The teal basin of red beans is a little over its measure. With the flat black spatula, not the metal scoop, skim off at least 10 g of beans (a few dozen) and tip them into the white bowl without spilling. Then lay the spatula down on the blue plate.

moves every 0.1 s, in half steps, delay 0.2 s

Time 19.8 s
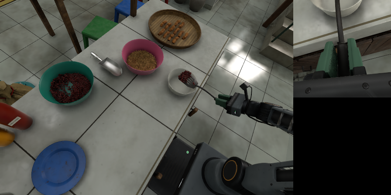C563 R607647324440559554567500575021e609558244

R496492502491500491500
R494488505487500485500
R489486507484500479500
R487482509484498475500
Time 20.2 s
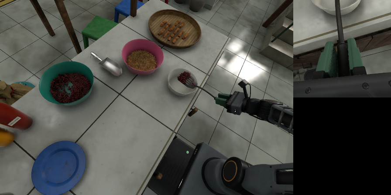C563 R606646325444566550567500574021e608558242

R485476511488498475500
R485472513490496473500
R483470514492494473500
R481468514494494472500
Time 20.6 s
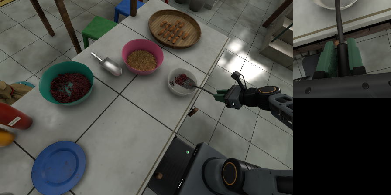C563 R603642327458581541566496575021e606558237

R481466512495492470500
R481464514495490470500
R483468514496490474500
R485474511498492478500
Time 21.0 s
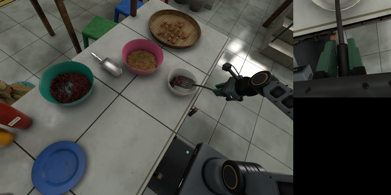C563 R599634330476591535559485579021e606558234

R489482507499494484500
R494490505497496490500
R498496502
hold
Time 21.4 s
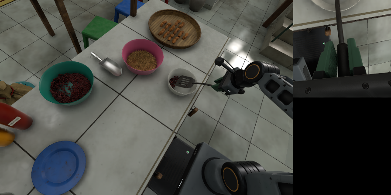C563 R597629332488594531552479583021e607558236

hold
hold
R502492498502500504500
R505482493503500510500
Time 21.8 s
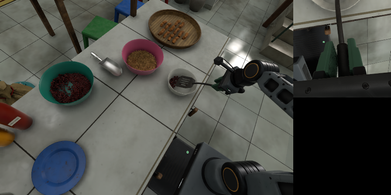C563 R596629332489594531551479583021e607558236

R507474485504500518500
R498468480506498526500
R467470467507490530500
R431480452505482532500
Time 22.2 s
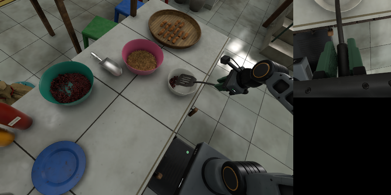C563 R597625330479592533553482583021e607559233

R401494447503478532500
R381504444501474530500
R375508447500472524500
R377510451500474518500
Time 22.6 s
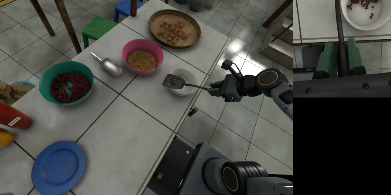C563 R584621322457584533547489588021e607560223

R377512453499474512500
R379514453499474510500
R381514452499476508500
R381514452501478508500
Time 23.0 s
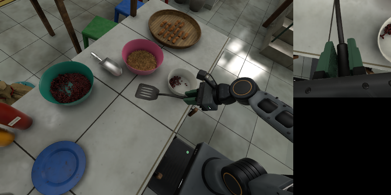C563 R557624311441577523529494595021e612560224

R381514450501478508500
R383514446499478506500
R385512444499478506500
R384514442499480506500
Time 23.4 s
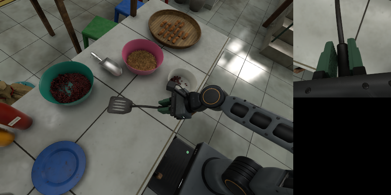C563 R527627300433573510511496599021e612559234

R386514440499482506500
R388514438499482508500
R390516436499482508500
R392520433499482506500
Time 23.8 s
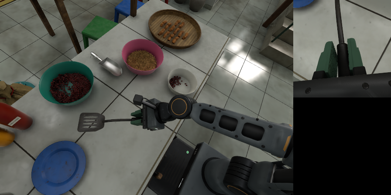C563 R502630287429571500496497600021e602558244

R395526429499484506500
R401536429497486508500
R409546430497488508500
R420554433497490506500
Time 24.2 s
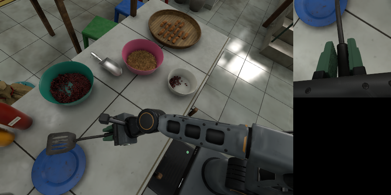C563 R481634275427568491485497599021e586562249

R434552440497492506500
R449542450497494506500
R467530467496496504500
R480520478
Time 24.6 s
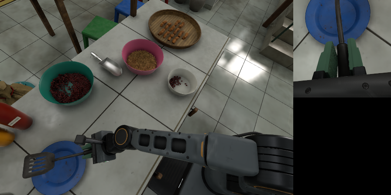C563 R463645261425564484478499597021e570568250

R491508489
R498502496
hold
hold
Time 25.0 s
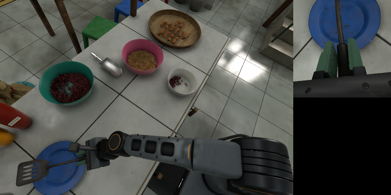C563 R458649256424562481476500597021e564571249

R498506498500500502500
R494512499
R490524497498500504500
R486532497499500506500
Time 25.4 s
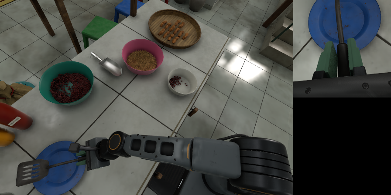C563 R458650256424562481476500597021e564572249

R484540495499500506500
R484542495499500506500
R486536497
R488528499498500504500
